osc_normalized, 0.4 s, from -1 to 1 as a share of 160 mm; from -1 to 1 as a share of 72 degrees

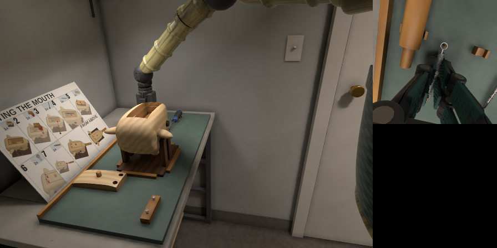R 894 -556 862, -1 0 -100, -99 -17 1, 8. Base. Camera 293 341 1329, 37 -83 -42, -92 -39 -4

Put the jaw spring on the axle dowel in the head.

[-0.061, 0.090, 0.358, 0.000, 0.000, 0.000, 1.00, 0.000, 0.000, 0.000]
